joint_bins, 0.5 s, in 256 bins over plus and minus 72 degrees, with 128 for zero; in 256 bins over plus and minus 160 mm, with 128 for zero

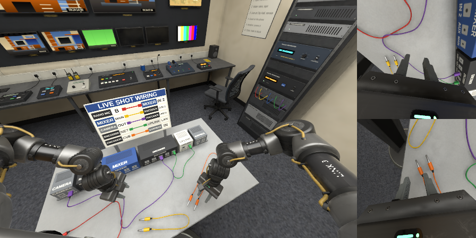R joints 77 19 -124 107 -45 -3 29, 332 -102 89, -30 22 -93, 60 80 0, 35. L joints 77 56 -123 133 -47 -35 -123, 307 296 131, 8 -15 -98, 99 -9 10, 35. Torso joints 917. Base. Camera 133 9 800, 74 7 -67, 9 -100 0

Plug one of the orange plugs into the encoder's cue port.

123 120 126 117 128 132 117 81 128 129 128 128 129 128 127 81 128 128 128 128
